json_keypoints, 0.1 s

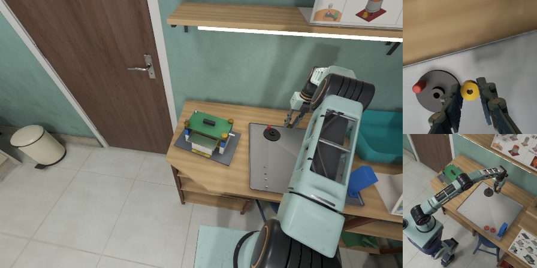R 663 -231 88, 1 0 -100, -3 -100 0, 25. Base. Camera -4 145 737, 63 9 -77, 14 -99 0
{"arm": {"points": [662.5, -231.5, 207.6, 663.7, -208.5, 87.7, 662.5, -253.4, 87.5]}, "base": [0.0, 0.0, 0.000]}

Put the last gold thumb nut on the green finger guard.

{"arm": {"points": [662.5, -231.4, 207.8, 663.6, -213.0, 87.8, 662.6, -248.8, 87.7]}, "base": [0.9, 29.7, -0.002]}
